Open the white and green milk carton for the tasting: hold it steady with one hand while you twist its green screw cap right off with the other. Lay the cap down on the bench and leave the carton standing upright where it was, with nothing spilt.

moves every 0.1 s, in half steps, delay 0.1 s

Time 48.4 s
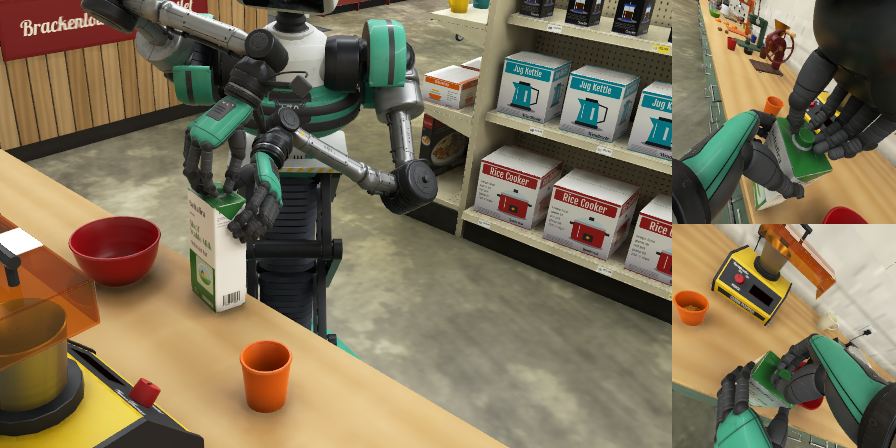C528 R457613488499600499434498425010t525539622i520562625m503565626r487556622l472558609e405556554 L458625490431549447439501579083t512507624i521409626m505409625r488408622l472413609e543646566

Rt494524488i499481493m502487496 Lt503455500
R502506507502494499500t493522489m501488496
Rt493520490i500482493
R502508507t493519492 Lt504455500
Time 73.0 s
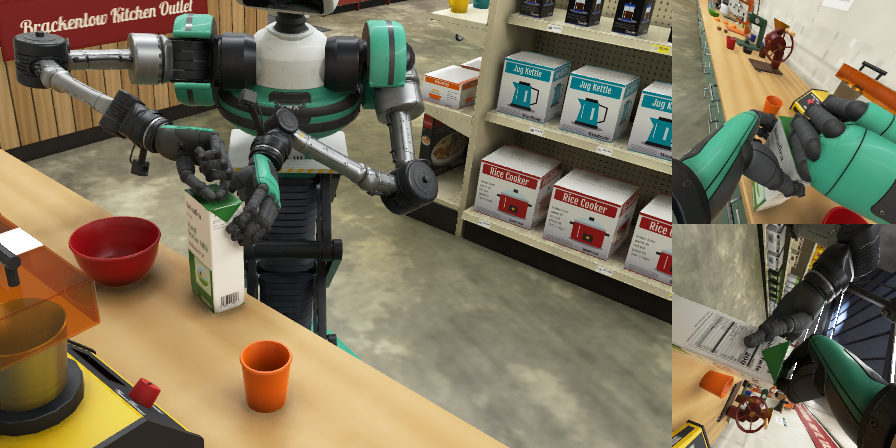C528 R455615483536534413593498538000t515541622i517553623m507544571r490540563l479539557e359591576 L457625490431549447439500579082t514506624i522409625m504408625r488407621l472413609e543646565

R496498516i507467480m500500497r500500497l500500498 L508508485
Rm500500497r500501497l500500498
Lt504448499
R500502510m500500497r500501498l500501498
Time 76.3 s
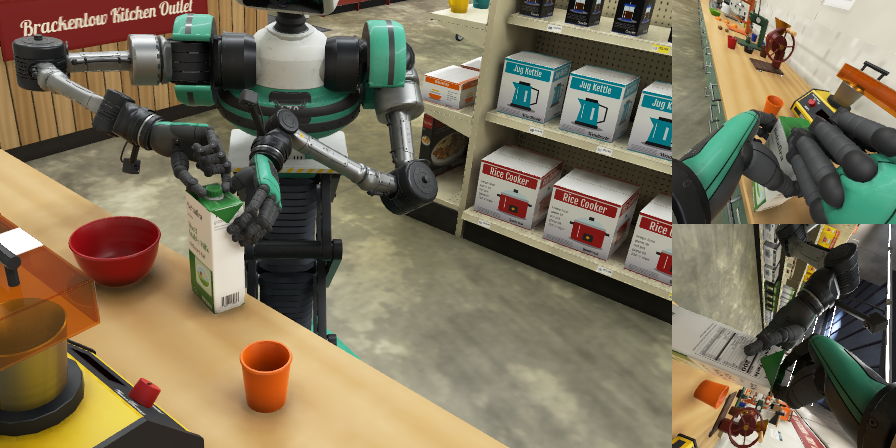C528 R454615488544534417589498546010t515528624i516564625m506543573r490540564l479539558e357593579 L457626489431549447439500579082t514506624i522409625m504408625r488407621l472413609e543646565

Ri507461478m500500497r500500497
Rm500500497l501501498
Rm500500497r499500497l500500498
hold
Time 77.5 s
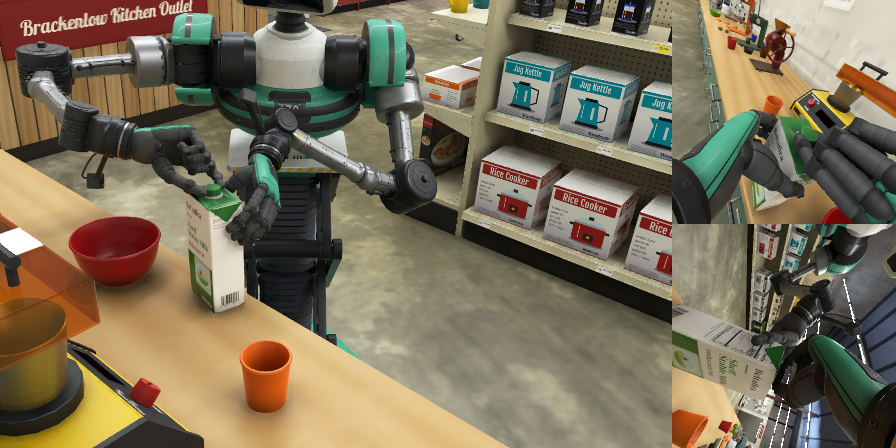C528 R452615489575534443561498579007t516532623i515565625m506544564r490541557l478541551e364595568 L457625490431549446439500579082t513506624i522409625m504408625r488407621l472413609e543646565

R496498483500432500500
R503500486500454500500t502525487i505475486r499501500l500501500
Rt502525487i505474485 Lt495453498m501519497
R507500498500496502500t497491505i498508504m500499511r500498510l501498509
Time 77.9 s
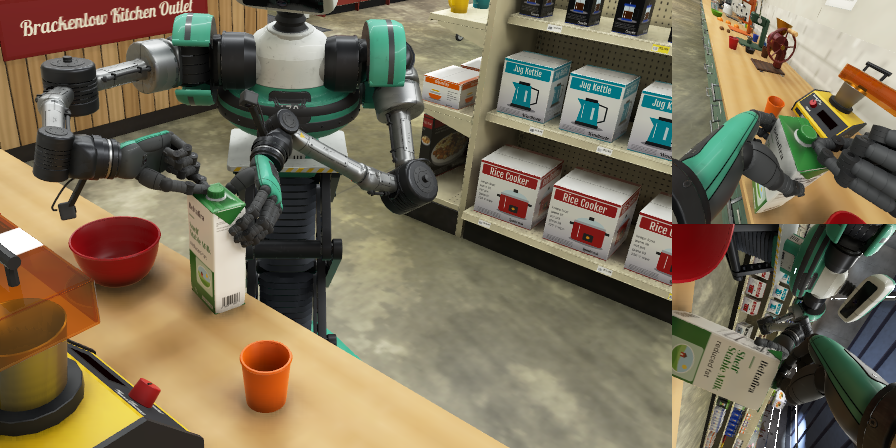C528 R451615488592534480522497598000t518544619i518552621m506545563r490542556l478541551e382595551 L458626489431549446438500579082t514505625i522408625m504408625r488407621l472413609e543646565

Rt498494505i499505503
Rt498495504i499507502
Rt497496504
Rt497496503
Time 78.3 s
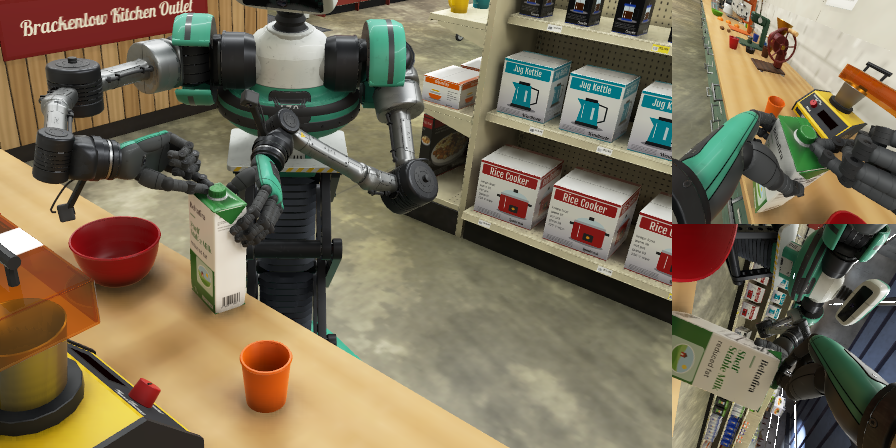C528 R450615488593534485517497598000t518546622i516559625m506543574r490540566l479539559e384595550 L458626489431549446438499579082t513505624i522408625m504408625r488407621l472413609e543646566

Rt497497502
Rt499508496i502483495m500500499r500500499l500500499
Rt502523486i506468485m500500497r500500497l500500497
Rt504532478i509461476m500500498r500500498l501500498
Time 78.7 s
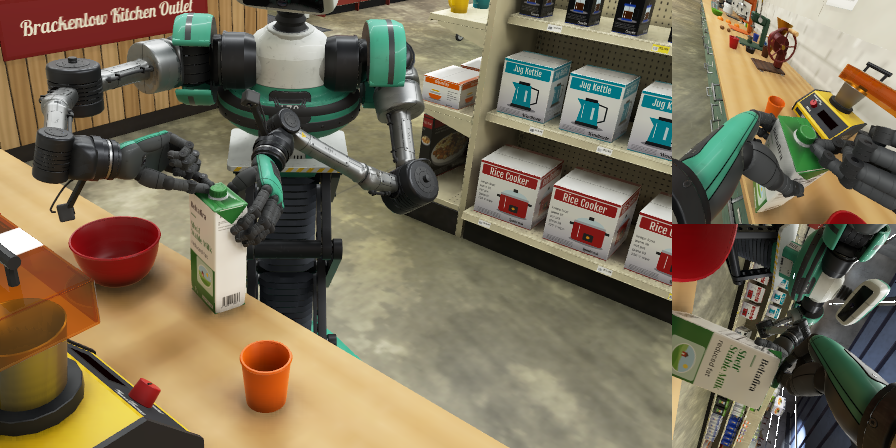C528 R450615488593534484518497598000t518548622i516561625m506544574r490540566l479539560e384595550 L459625489431549446438499579082t513505624i522408625m504408625r488407621l472413609e543646566

R504496501499504496500t502525483i507468481m500500498
R497488503497510489500t498501496i502489494m500500501r500500501l500500501
R495478505494514484500t495474503i499512501m500500502r500500502l500500502
R497470505493516480500t495466504i498520502
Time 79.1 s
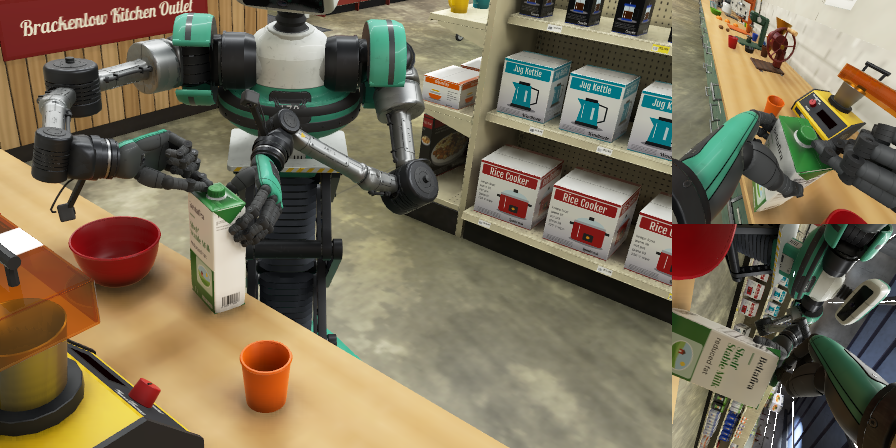C528 R450613488593530481520497598000t520550620i516557624m507544572r490540564l479539558e381596551 L458626489431549447439499579082t512505624i522408625m505408625r488407621l472413609e543646566

R501468504491518477500t497472504
R505468503491518477500m500500501 Lt499454499m500518498
R506476501494512482500t500496500i500503500
R502490500t500499500i501500500
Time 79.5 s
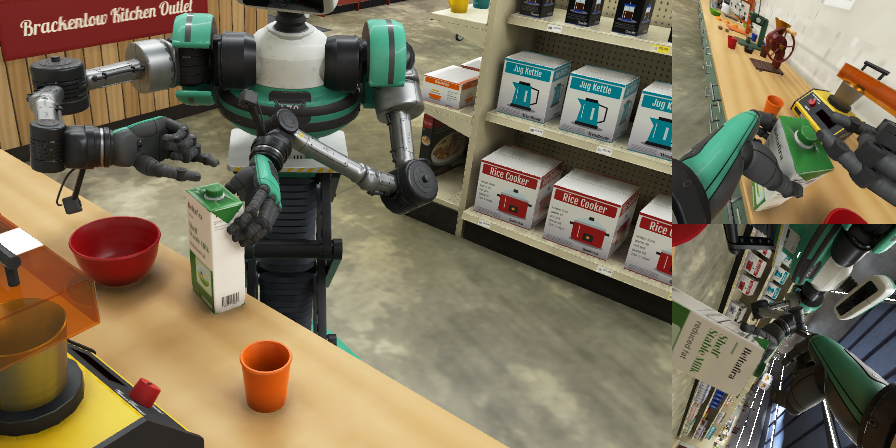C528 R450607489594517470531500595025t515519624i514575626m507544574r490540566l479539560e373597558 L457626489431549447439500579082t511505624i523409625m505408625r488407621l472413609e543646565

Rt500501500
Ri500499500
hold
Rt506503501i500504500m500500502 Lt500454499
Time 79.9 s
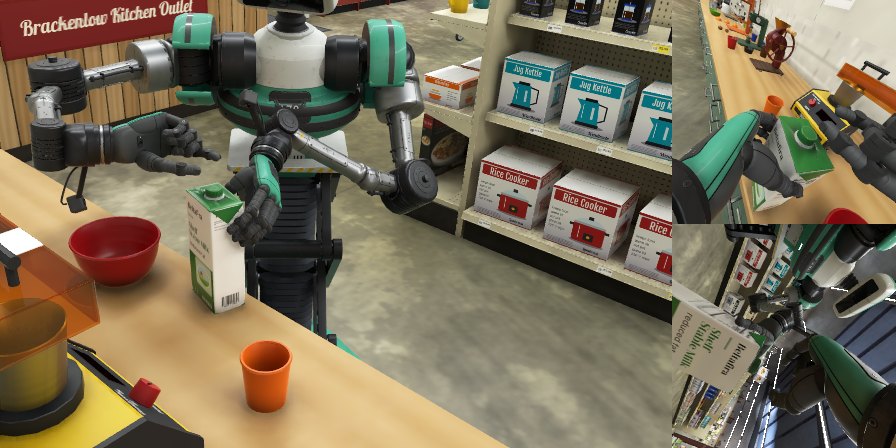C528 R451605489594511466534500594027t516518624i515576626m507544574r490540566l479539560e372598559 L457626489431549447439500579082t511505624i523409625m505408625r488407621l472413609e543646565

Rt531519497i500518499m499501516r500499508l500500501
Rt549540484i505545489m497532547r498512538l499501518
Rt544558467i508555477m497585541r493557553l492524541
Rt515563456i509542476m499604507r493599524l482566535
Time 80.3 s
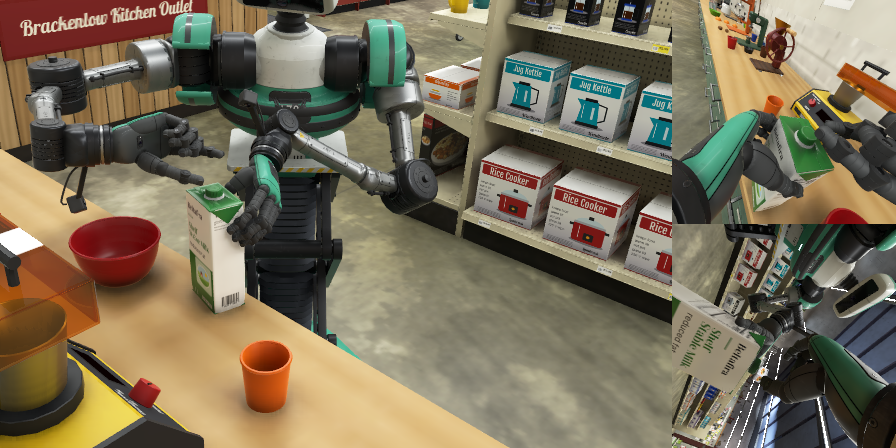C528 R451605489594511466534500594022t536528624i515589626m506543586r490539572l479539561e372598559 L457626489431549447439500579082t512505624i523409625m505408625r488407621l472413609e543646565

Rt493548464i507521484m501575479r495589492l481576508 Lt501454499
Rt487525480i505509491m501521487r499539485l487552488
Rt492508494i502500499m501501498r500509493
Rt498501500i499482510m500487508r500496503l498506494
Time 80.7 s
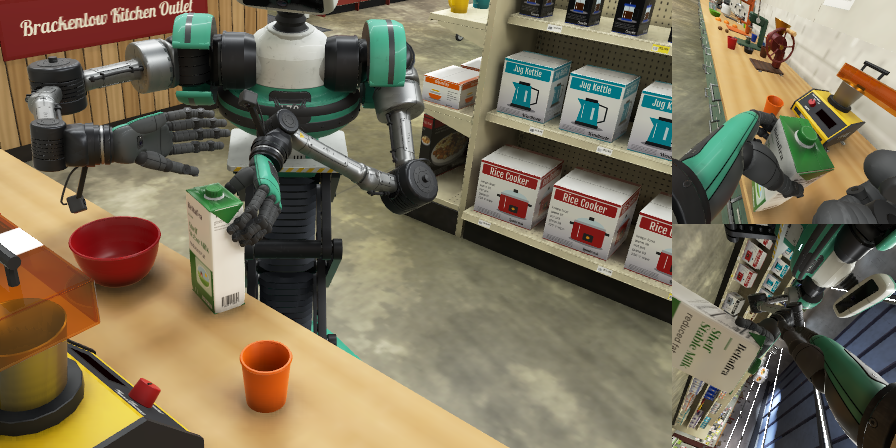C528 R451605489594511466534500594029t561601576i526641600m504649607r483638604l460614594e372598559 L457626489431549447439500579082t512506624i523409625m505408625r488407621l472413609e543646565

Rt503497502i497457513m500467512r502479509l501493504
Rt504495504i497451503m500449505r503456509l506473509 Lt502454499i498528498
Rt504495504i498461494m500456497r503453500l509458504
Rt504496502m500473491r502467493l507465497
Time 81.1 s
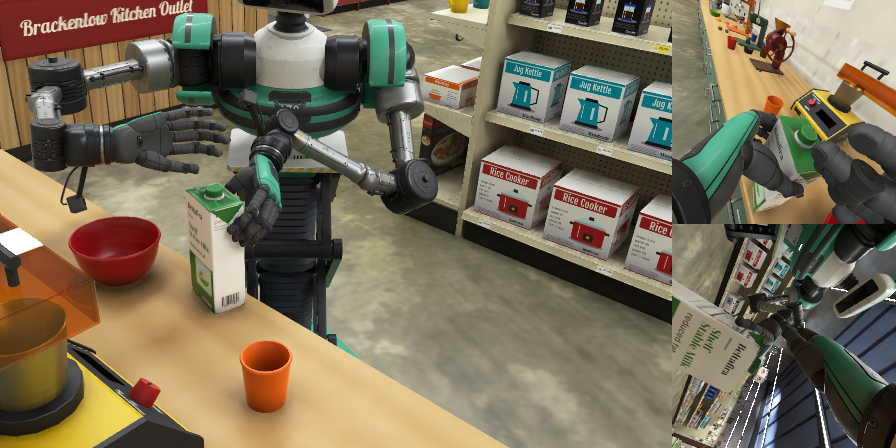C528 R451605489594511466534500594000t560600577i523599612m504611620r485613614l461606596e372598559 L457626489431549447439500579082t512506624i523409625m505408625r488407621l472413609e543646565

Ri500493497l503481494
Rt502499500r500493496
Ri500498499m500497499r500495497l501495497
Ri500485491m501483490r501482489l503485490
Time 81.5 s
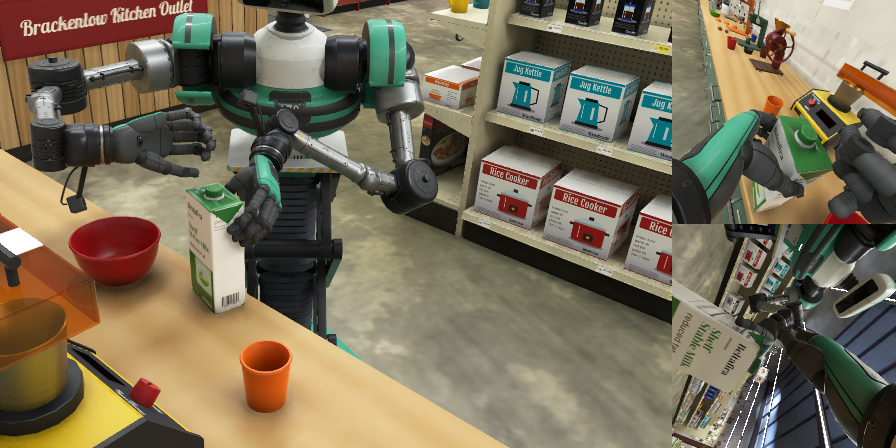C528 R451605489594511466534500594000t564596579i523580605m504584611r487580607l467571593e372598559 L457626489431549447439500579082t512506624i522409625m505408625r488407621l472413609e543646565

Ri499477480m501474478r501475478l503480480
Ri500479478m500477476r501479476l502484480
Ri500498498m499498498r501498498l501499499
Rt498501500i501499499m500499498r501499499l500500499
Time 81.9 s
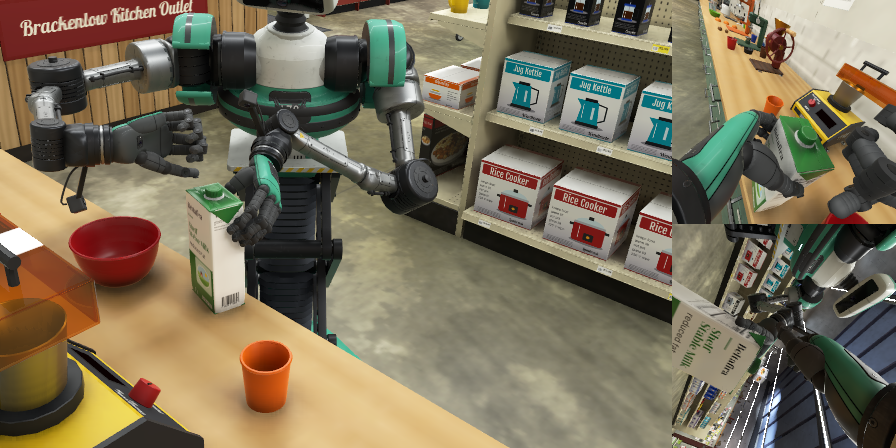C528 R451605489594511466534500594000t565596579i522561590m506562595r486557589l470552577e372598559 L457626489431549447439500579082t512506624i522409625m505408625r488407621l472413609e543646565

Rt496501500i501499498m499499498r500499498l500499499 Lt503454499r500508501
Rt496502500i501498497m499497497r500498497l500499498
Rt496502499i499498497m500498496r500498497l500499498
Rt495502499i499498497r500499497l500499498
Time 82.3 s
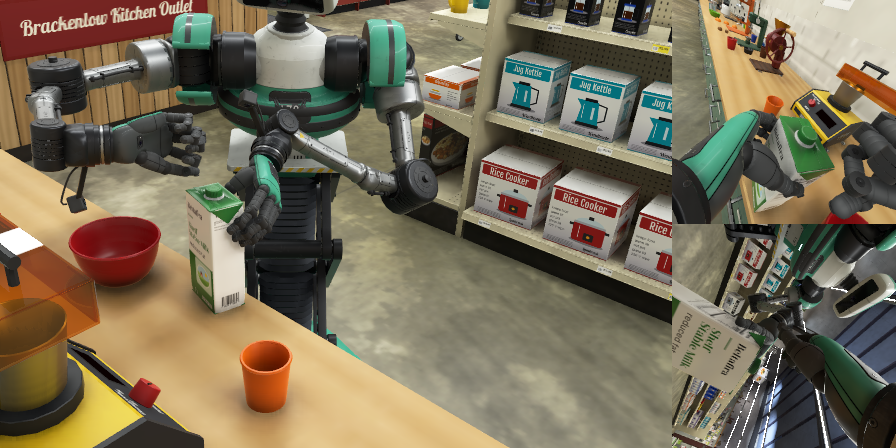C528 R451605489594511466534500594000t561597579i523556584m504559589r488552583l471550573e372598559 L457626489431549447439500579082t513506624i522409625m505408625r488407622l472413609e543646565

Rm501498497r500499498l500499499
Rt497501499i500499498m500499498r500499498l500500499
Rt498501499i500499498m500499498r500499498l500500499
Rt498501500
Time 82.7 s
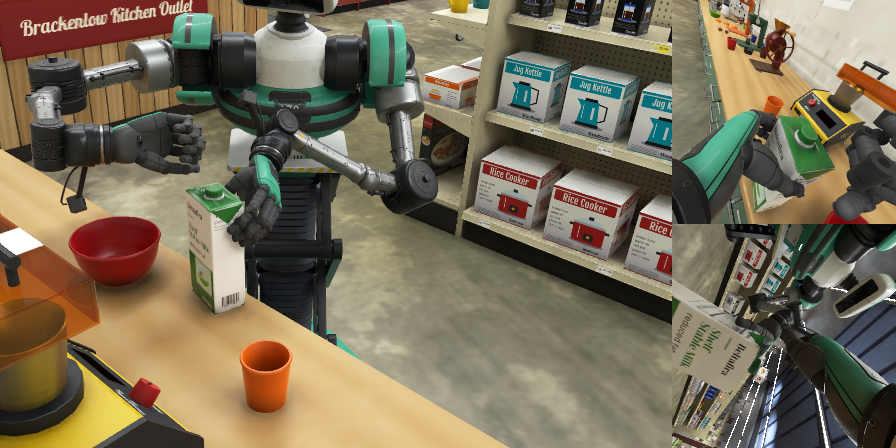C528 R451605489594511466534500594000t557599578i522555581m505557586r488551581l471549572e372598559 L457626489431549447439501579082t513506624i522409625m505408625r488407622l472413609e543646565

Rt507497502m500499499r500501499l500499497
Ri500501500r500501500
Rt508496501
Rm500499500
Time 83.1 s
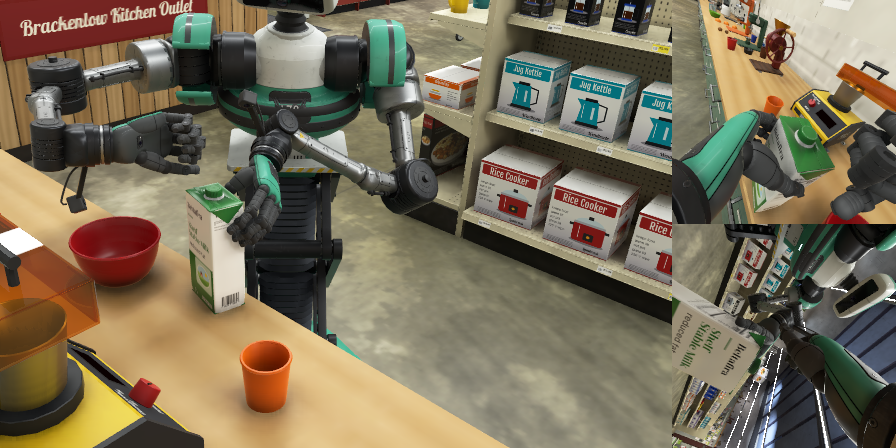C528 R451605489594511466534500594000t559598579i522554580m505556584r488551579l471549570e372598559 L457626489431549447439501579082t513506624i522409625m505408625r488407622l472413609e543646565

Rt505496502i500499505
Rt512477516i499501524m500497498r500499499
Rt505446534i498519541m500496497r500495496l501497499
Rt476420541i495544536m501491492r501493493l504495497
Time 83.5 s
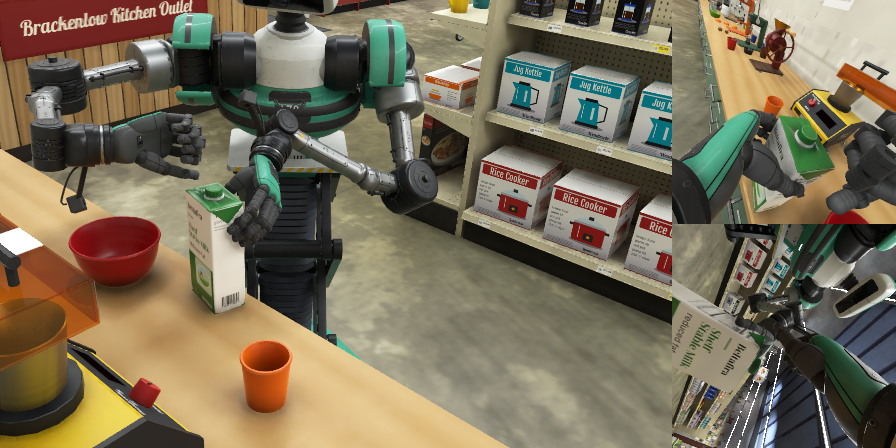C528 R451605489594511466534500594000t569590584i522553590m505554584r488551579l471549568e372598559 L457626489431549447439501579082t513506624i522409625m505408625r488407622l472413609e543646565

Rt446419528i495547517m501493494r502491489l506492494
Rt446429517i495528502l507494493 Lt499453497i499528499m500518498r500506500
Rt449439504i497511497m501497497
Rt480475495l502498497 Lt502453497i499527500m500518498r500506500
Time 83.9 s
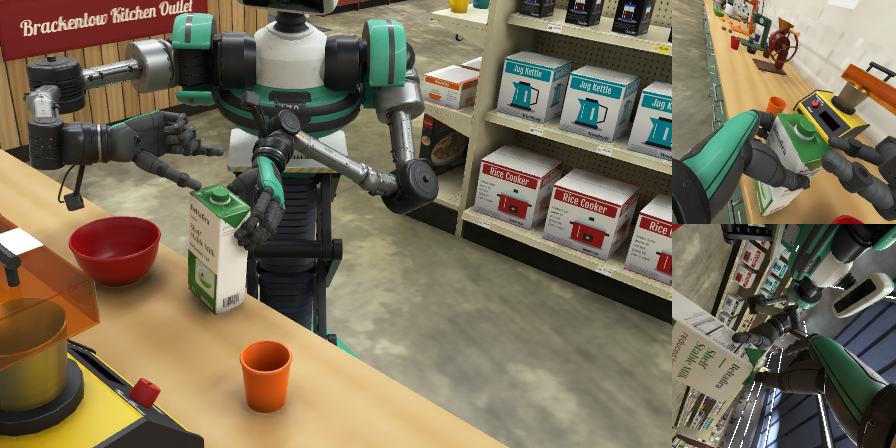C528 R449605490593512466534498594029t547529625i517600625m506546577r489542569l476542564e372598559 L459626488432550446437499578080t524500626i520404624m504406625r487407622l472413609e543646565

Rt495493497 Lt504453497
Rt502500500i500501500
Lt505453496
hold
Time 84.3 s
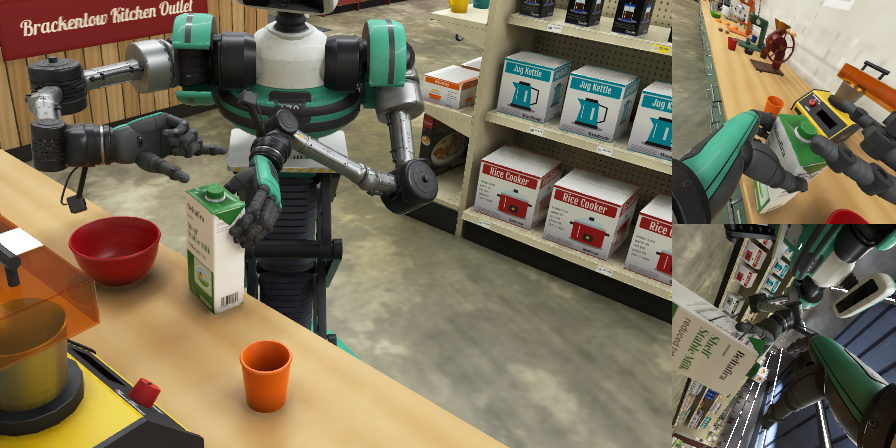C528 R451605489594511466534499594074t514486622i515606623m507544574r490541567l478539560e372598559 L458626489432549446439501579081t520502626i522405625m504406625r488406622l472413609e543646565

R502500500500504500500t500508502i500489502 Lt506453496i498528499m499518498
R504500499503514503500t500513502i500488502
R506500499505520505500t500514501i500489501e475490525
R506498499505522505500i500490500 Lt506453496r499506500
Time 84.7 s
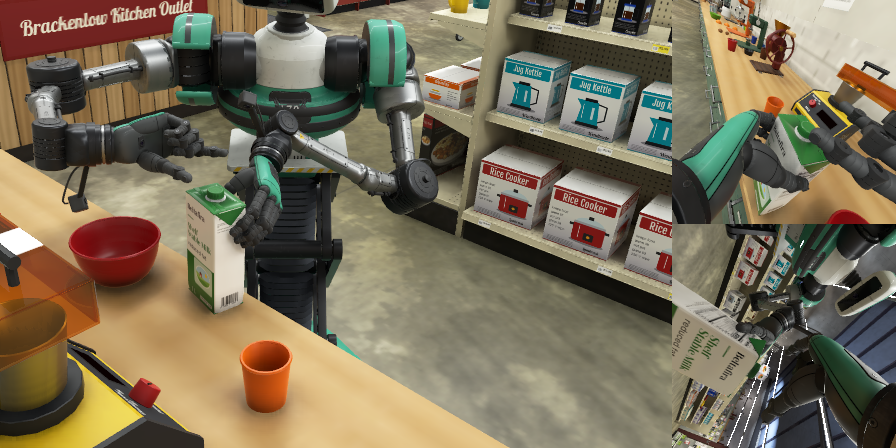C528 R451605488592512462538499593062t515493624i515596626m507544574r490540567l478539560e371598560 L458626489432550446439502579081t522502626i521405625m504406625r488406622l472413609e543646565

R506500499505524503500t500505500i500489500
R504502499507524504500i500489500
R504504499507524506500t500487498i500489500
R506502499505522505500i500488500 Lt506453496r500506500
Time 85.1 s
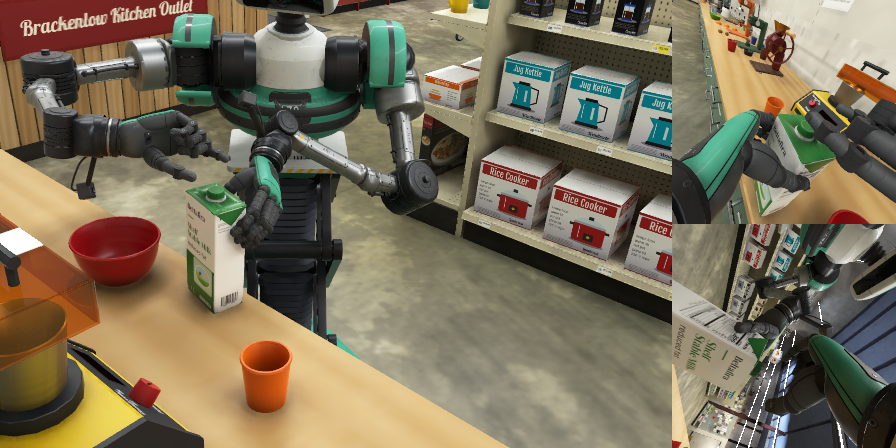C528 R452605487584517448553497585044t515504625i515583626m507544574r490540567l478539560e366597566 L458626489432550446439502579081t523502626i520405624m503406625r487407621l472413609e543646565

R506502499505522505500t500503500i500499500r500500499
R506502499507524506500t500525500i501490498m500500498r500500498l501501498
R506502499507524506500t500501500i500496500m499500500r500499500l501500500
R506502499505524505500t500497499
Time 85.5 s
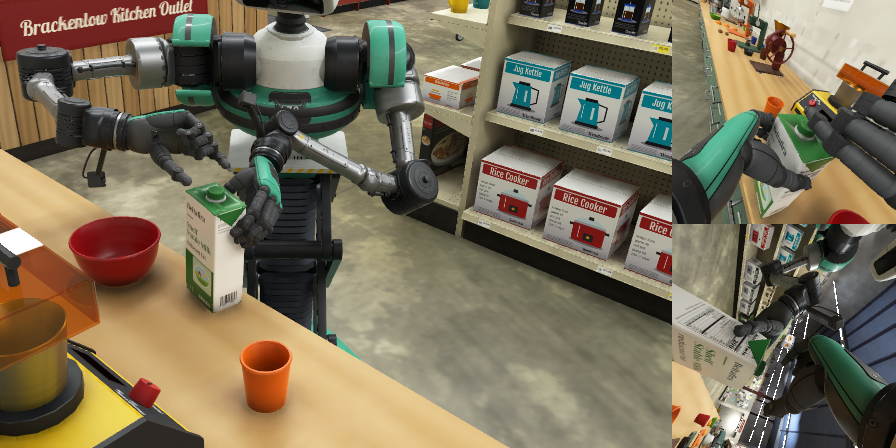C528 R453606486573522435567496574040t515504626i515574625m507544574r490540566l479539559e362595570 L458626489432550446439502579081t526502625i520405624m503407625r487408621l472413609e543646565

R506502499505524505500t500498499m500500501r500500501l500500501
R506504499505522505500t500507499
R506504499505522505500t500509500
R507506498507524506500t500511500
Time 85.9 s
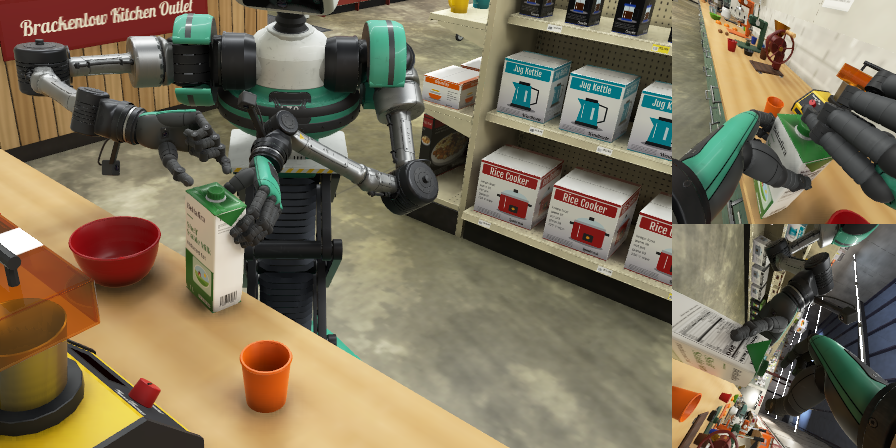C528 R454607485560528425579496562036t515506625i515571626m506544574r490540566l479539560e360594574 L458626489432550446439502579081t526502625i520405624m503407625r487408621l472413609e543646565

R507504498507524506500t500512500
R506504499507524506500t500511500
R506506499505520505500t501512498i502486497m500500499r500500499l500500499
R504510501t500501500i500499500m500500501l500500499 Lt502453497r500506501
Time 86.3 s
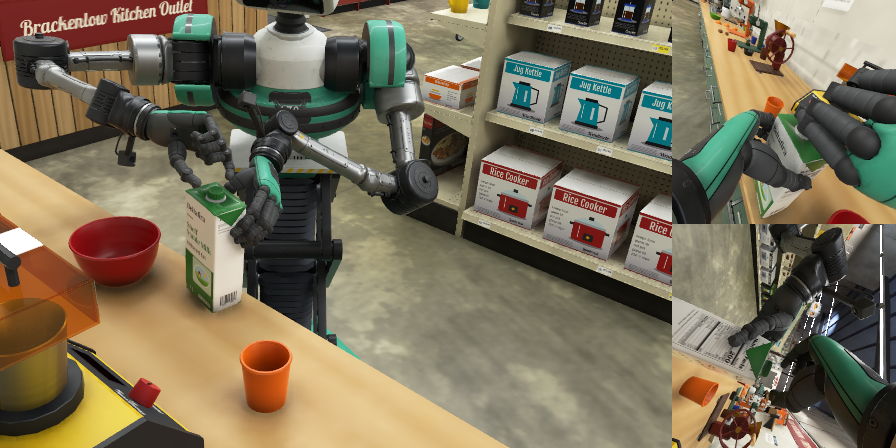C528 R455608485545533417588497547023t515519625i515571626m506544574r490540566l479539560e359591576 L458626489432550446439502579081t526502625i520405624m503407625r487408621l472413609e543646565

R500516500t499501500i499503500l501500500
R498520500m500500501l500500501
R498520500r500500501
R500516500
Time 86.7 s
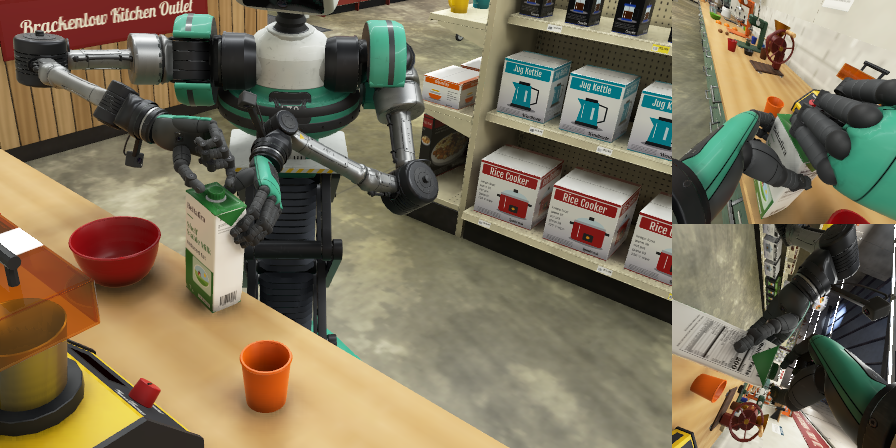C528 R455611484541535416590498543019t515523624i515569625m506544575r490540566l479539559e359591576 L458626489432550446439502579081t526502626i520405624m503407625r487408622l472413609e543646565

R500512500
R502510500
R500508500
hold
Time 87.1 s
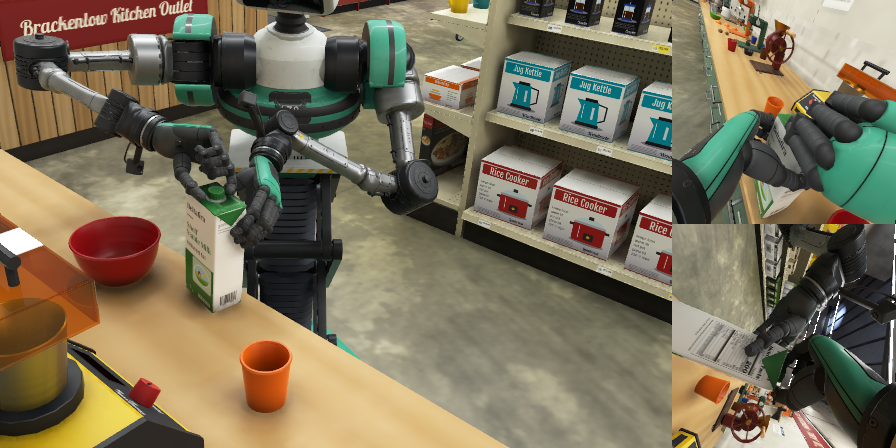C528 R455614484541535416590498543018t515523624i515570625m506544575r490540566l478539560e359592576 L458626489432550446439502579081t526502626i520405624m503407625r487408622l472413609e543646565

hold
hold
hold
Lt501453497r501505500
R500498502
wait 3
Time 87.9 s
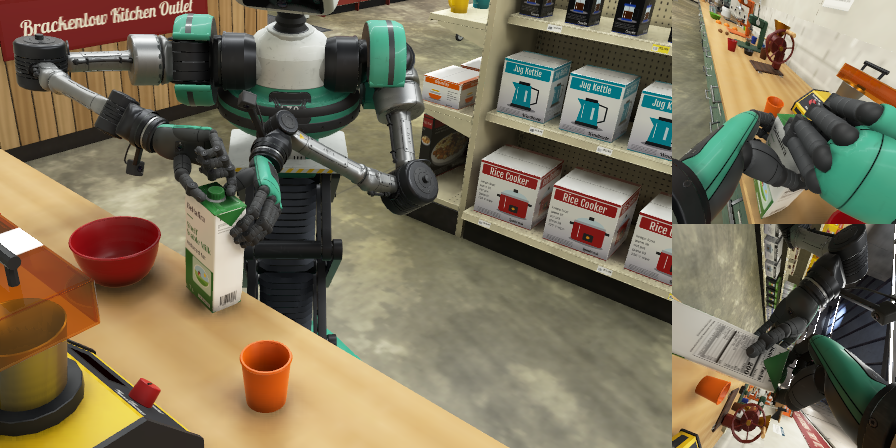C528 R455615485541535416590498543018t515523624i515570625m506544575r490540566l478539560e359592576 L458626489432550446439502579081t526502626i520405624m503407625r487408622l472413609e543646565

R500492502t500497500i500503500 L498500501t501471501i499517501m500510500r500503500
R500486502 L497500503t500495501i500503501m500502500r500501500
R500482500 L497498503t500501500i500499500m500499500r500499500l500499500
R500484500 L497498503t501501500i500499500m500499500r500499500l500498500
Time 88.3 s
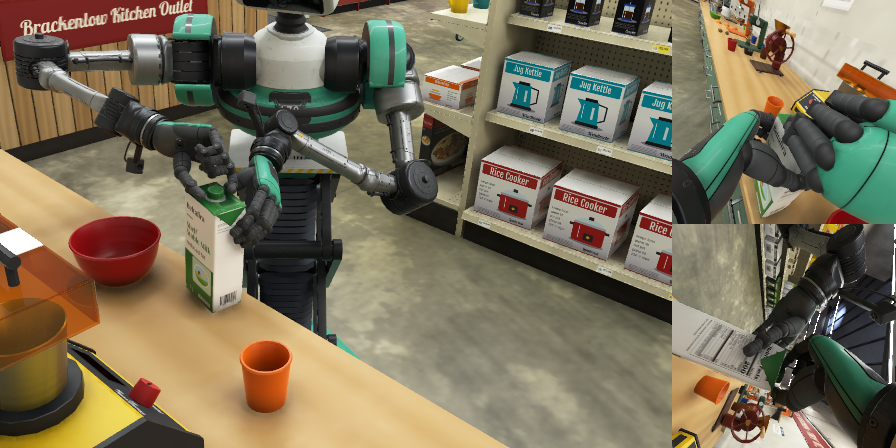C528 R455613485541535416590498543021t515522624i515572625m506544575r490540566l478539560e359592576 L457626489432550446439501579083t525503625i520404624m503406625r487407622l472413609e543646565

R500486500 L497498503t501500500i500499500m500499500r500498500l500497500
R500488500 L499498504t501500500i500498500m500498500r500498500
L499498504t498505498i500491499m500490500r500489500l500494498
Lt493514494i500486497m500484498r500487498l500488495
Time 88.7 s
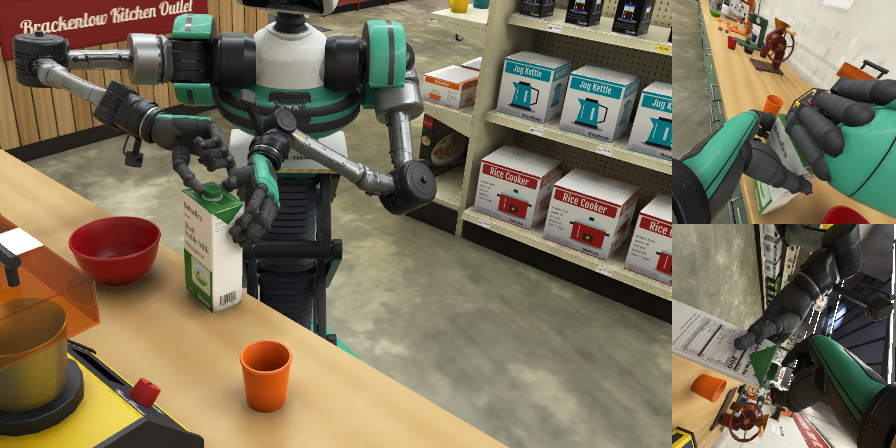C528 R455610485541535416590498543023t514521624i515573625m506544575r490540566l478539560e359591576 L457626490431550447439500579089t525507625i520401624m503403625r487404622l472410609e542646565

L498498501t490516492i500491498m501489498r500488498l500483491
L498500501t490513492
Lt496502498i501501500l500494496
L500500502t501495503l500498499
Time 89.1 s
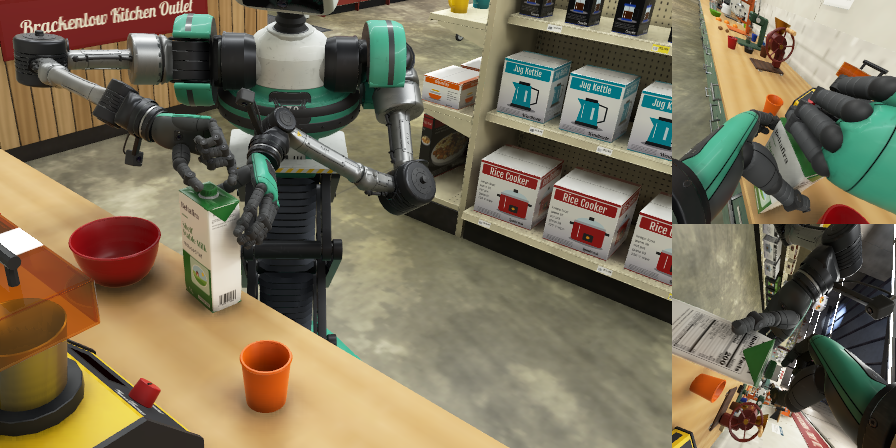C528 R455610485541535416590498543023t514521624i515573625m506544575r490540566l478539560e359591576 L456626490431549447439500579096t515523617i520389622m504389624r487390620l472394601e542646565

Lt499492505
Lt500495503
Lt501498501
hold
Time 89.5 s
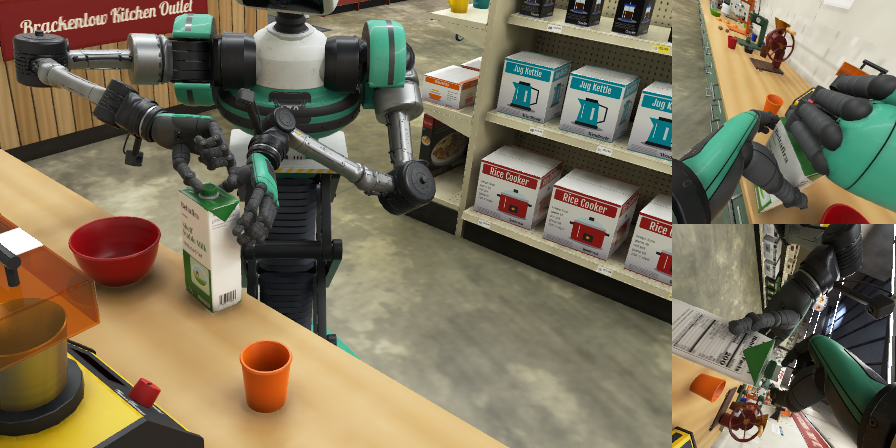C528 R455610485541535416590498543023t514521624i515573625m506544575r490540566l478539560e359591576 L456626491431549447439500579096t514517621i521390622m504389623r487389620l472392600e542646565

R498500501500494500500 L499498498494498509500t501500500
R496500501500488500500 L495498497486498517500
R496502501500484500500 L493500496482498522500e509518521
R496502501500484500500 L493498494480498522500
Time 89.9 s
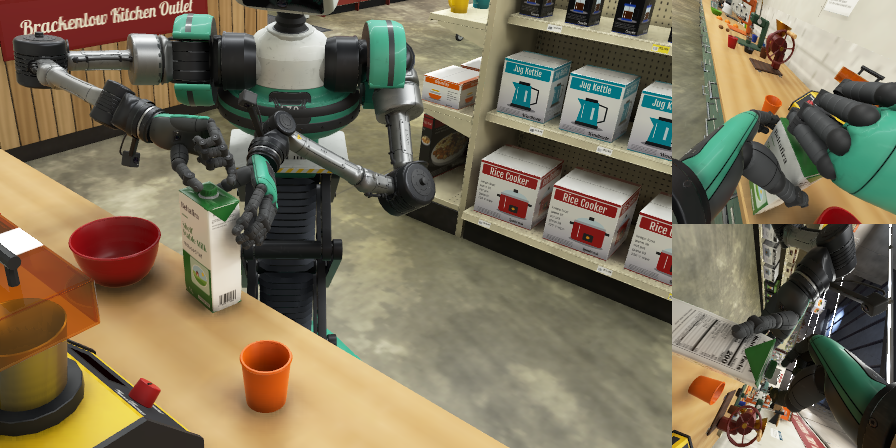C528 R455610485543535417589498545023t514521624i515573625m506544575r490540566l478539560e359592576 L456625490430545445438500579096t516516621i521390622m504389623r487389620l472392600e542648567

R496502501500484500500 L493500494480498522500
R498502501500484498500 L493500494483498520500
R498500501 L495500497490498514500
hold
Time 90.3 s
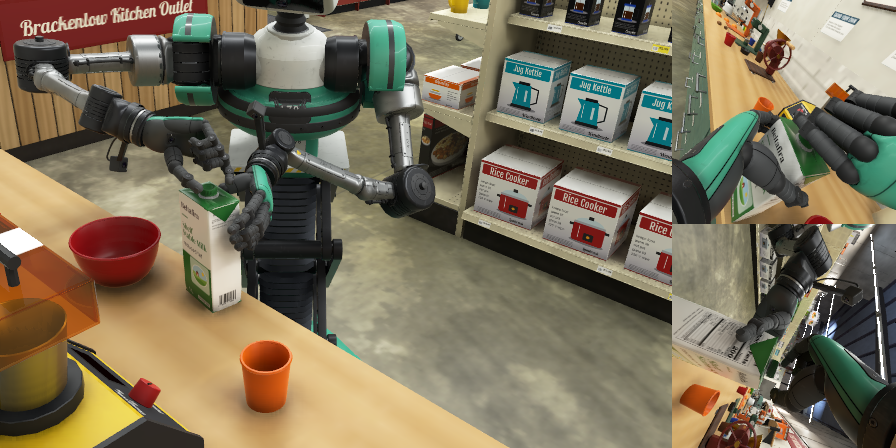C528 R454611485553535423583498555023t514521624i515573625m506544575r490540566l478539560e360593574 L454624489425526439437500578096t515516621i521390622m504389623r487389620l472392600e543652571

L500498500
Lt500497502i500504502m500504502r501504502l500505503
Lt500492504i500509504m500509502r501510502l500509505
Lt500491502i500512503m500513501r500513501l500510506
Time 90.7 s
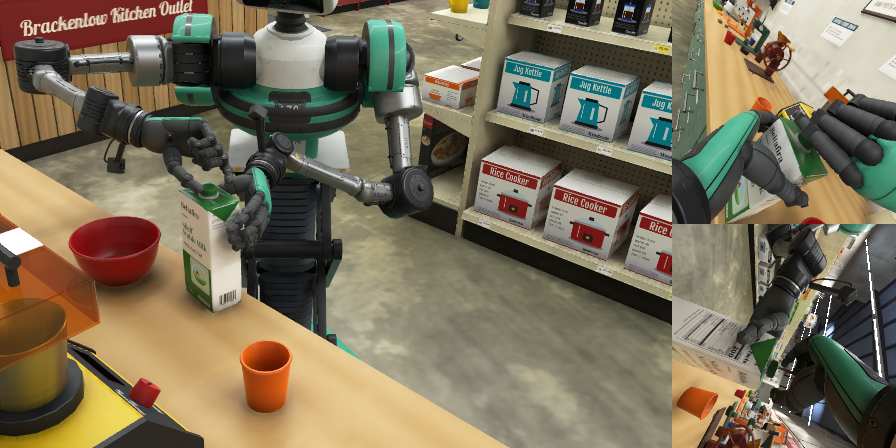C528 R454611486555535424582497558023t514521624i515573625m506544575r490540566l478539560e360593574 L454624488424521438437500577096t515516621i521390622m504390623r487390620l472392600e542652572

Lt499500499i500506501m500511500r500512500l500506503
Lt499501499i500497499m500512500r500511500
Lt500486504i499507502m500502501r500501500l500502501
Lt501465505i499519503m500504500r500498500
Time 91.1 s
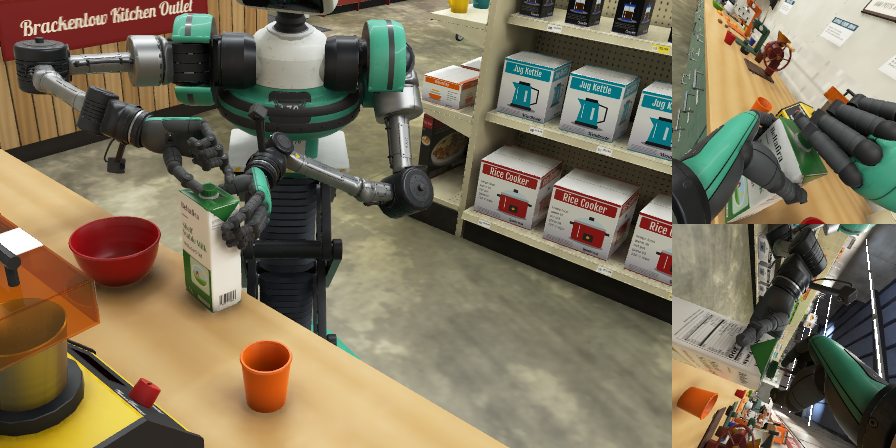C528 R454611486555535424582497558023t514521624i515573625m506544575r490540566l478539560e360593574 L454624488424521438437500577096t515514622i521398625m504405625r488406622l472403606e542652572

Lt502450502i499528503m500508500r500498500
Lt500456500i500522502m500513499r500506500
Lt501454499i500526499m500519498r500507501l500503501
Lm500519498r500507501l500504502
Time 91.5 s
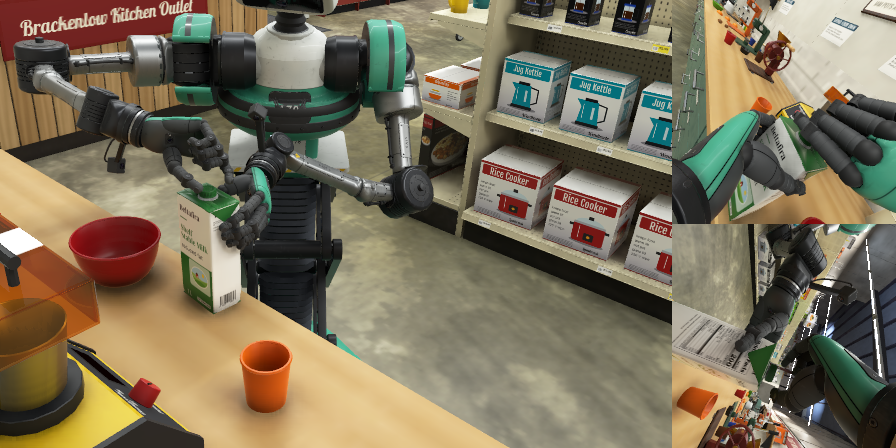C528 R454611486555535424582497558023t514521624i515573625m506544575r490540566l478539560e360593574 L454624488424521438437499577084t515504625i521404626m504405625r488405622l472404606e542652572

Lr500507500
hold
R500500498
R502504492498496500500 L500502500
